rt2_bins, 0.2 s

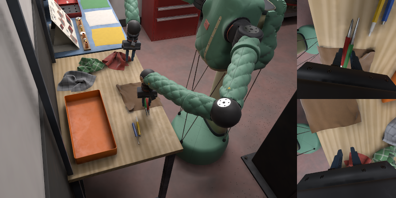R 617 -129 982, 17 18 -97, 98 0 17, 26. L 605 205 900, 0 0 -100, 98 -19 0, 24. Base. Camera 967 1176 2011, -25 -65 -72, -95 31 5

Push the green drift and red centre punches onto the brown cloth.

0 128 128 128 128 128 128 194 124 108 128 128 128 137 255 128 128 128
